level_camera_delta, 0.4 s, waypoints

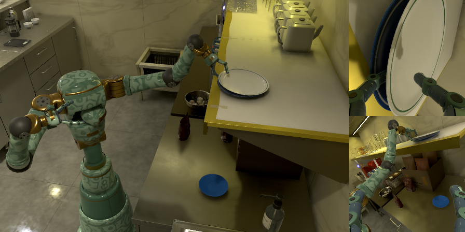R -331 583 824, 82 7 56, 52 28 -80, 83, tips 0 -50 96, 0 49 97. L 203 576 1082, 70 62 -36, 55 -79 -28, 23, tips 0 12 96, 0 -21 97. Camera 1201, 0 59 81, 100 0 0

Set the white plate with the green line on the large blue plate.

R500500500500500500500 L487499506502500503501t500503501i500503499
